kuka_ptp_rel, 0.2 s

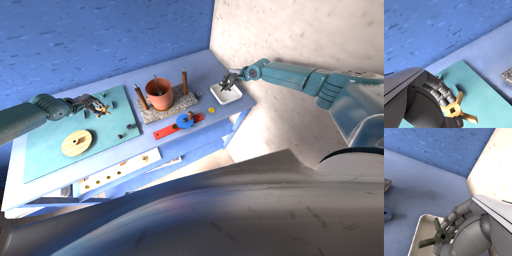R joints 61 50 -80 66 71 -27 38, 591 -352 80, 5 31 -95, 98 -18 -1, 23, tips 15 28 124, 24 66 125, 7 66 126. L joints 72 50 -97 77 52 -30 68, 588 301 100, 6 -28 -96, -98 -20 0, 23, tips 16 -26 124, 24 -64 126, 6 -65 125. Torso joints 407. Base. Camera 100 -17 625, 46 -13 -88, -27 -96 0

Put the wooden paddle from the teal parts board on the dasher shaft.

R: PTP_REL {A1 -2.29, A2 -5.40, A3 1.35, A4 -12.53, A5 10.58, A6 3.57, A7 -12.91}
R: GRIP(8.8)
L: PTP_REL {A1 4.89, A2 1.30, A3 0.17, A4 6.12, A5 0.39, A6 -6.20, A7 2.32}
L: GRIP(9.0)
